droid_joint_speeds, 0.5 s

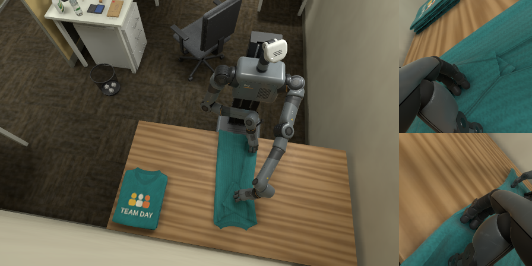R joints 9 21 -67 126 -12 -86 50, 361 53 20, 0 0 -100, 93 37 0, 55, tips 16 11 124, 27 82 125, 6 83 125, -15 79 122. L joints 73 9 -51 22 94 -61 -63, 711 18 21, 0 1 -100, -25 97 1, 57, tips 17 -10 123, 27 -84 124, 6 -84 125, -16 -83 121. Torso joints 583. Base. Camera 1014 -209 1557, -41 -7 -91, -16 99 0

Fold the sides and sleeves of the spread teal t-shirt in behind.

[0.00, 0.00, 0.00, 0.00, 0.00, 0.00, 0.00, 0.21, 0.002, -0.009, -0.002, 0.002, 0.010, -0.002, 0.000, 0.010, -0.001, 0.000, 0.009, -0.002, 0.00, 0.00, 0.00, 0.00, 0.00, 0.00, 0.00, 0.38, 0.000, 0.000, 0.000, 0.000, 0.000, 0.002, 0.000, 0.000, 0.000, 0.000, 0.000, 0.000, 0.000, 0.000, 0.000, 0.000]
